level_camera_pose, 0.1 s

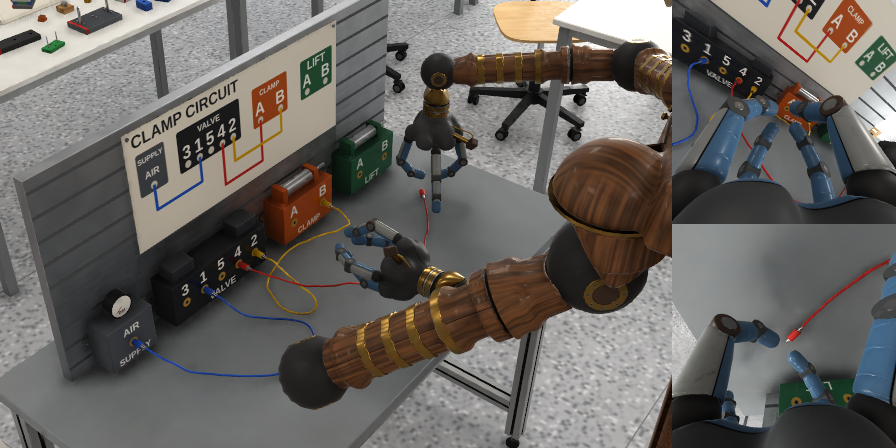R 229 1239 1801, 0 100 0, -100 0 -1, 24, tips 0 -22 163, 146 0 157, 0 22 163, -145 0 158. L 34 1139 1419, -77 5 64, 8 -98 16, 31, tips 0 25 179, 25 0 179, 0 -25 179, -25 0 179. Base. Camera 1286, 0 61 79, 100 0 0
R557810700500600500400500499024t500500500i500500500m500500500r500500500 L509785605423505564508402516031t500500500i500500500m500500500r500500500 B500500500

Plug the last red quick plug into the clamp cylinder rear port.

R554816700500600500400500499025i500500501r501500501 L508785605423505564508402516030
